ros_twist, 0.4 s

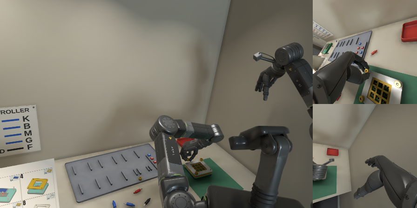R 545 -86 1293, 0 0 -100, 100 -1 0, 96, tips 15 -12 123, 21 106 124, 4 106 125, -13 107 122, -28 104 102. L 570 173 869, 0 0 -100, -20 -98 0, 7, tips 15 -35 124, 24 -58 125, 6 -57 125, -10 -43 56, -22 -42 51. Base. Camera -459 280 1599, 92 8 -39, 14 -99 10

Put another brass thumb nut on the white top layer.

right_twist: {linear: {x: 0.000, y: 0.000, z: 0.000}, angular: {x: 0.00, y: 0.00, z: 0.00}}
right_gripper: {position: 0.096}
right_thumb: {thumb_x: 0.000, thumb_y: 0.000, thumb_z: 0.000}
right_index: {index_x: 0.000, index_y: 0.000, index_z: 0.000}
right_middle: {middle_x: 0.000, middle_y: 0.000, middle_z: 0.000}
right_ring: {ring_x: 0.000, ring_y: 0.000, ring_z: 0.000}
right_little: {little_x: 0.000, little_y: 0.000, little_z: 0.000}
left_twist: {linear: {x: -0.008, y: 0.000, z: -0.019}, angular: {x: 0.04, y: -0.04, z: -0.01}}
left_gripper: {position: 0.000}
left_thumb: {thumb_x: 0.000, thumb_y: 0.000, thumb_z: 0.000}
left_index: {index_x: 0.000, index_y: 0.000, index_z: 0.000}
left_middle: {middle_x: 0.000, middle_y: 0.000, middle_z: 0.000}
left_ring: {ring_x: 0.000, ring_y: 0.000, ring_z: 0.000}
left_little: {little_x: 0.000, little_y: 0.000, little_z: 0.000}
cmd_vel: {linear: {x: 0.000, y: 0.000}, angular: {z: 0.000}}
